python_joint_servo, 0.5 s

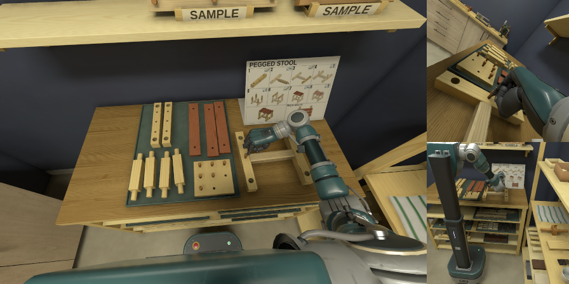R joints 16 32 -11 79 90 -93 -87, 441 -181 941, -9 33 -94, -3 94 33, 0, tips 21 44 81, 17 48 125, 6 44 74, -10 41 67, -22 39 60. Torso joints 878. Base. Head -4 59. Camera 119 -9 1584, 51 -3 -86, -7 -100 0
arm.servo_j([0.271, 0.567, -0.188, 1.372, 1.576, -1.622, -1.511])
arm.gripper.move(0.000)
arm.move_thumb(0.021, 0.044, 0.081)
arm.move_index(0.017, 0.048, 0.125)
arm.move_middle(0.006, 0.044, 0.074)
arm.move_ring(-0.010, 0.041, 0.067)
arm.move_little(-0.022, 0.039, 0.060)
torso.move(0.878)
base.move(0.000, 0.000, 0.000)
head.move(-0.071, 1.029)

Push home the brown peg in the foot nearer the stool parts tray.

arm.servo_j([0.266, 0.569, -0.188, 1.409, 1.575, -1.623, -1.475])
arm.move_ring(-0.010, 0.040, 0.067)
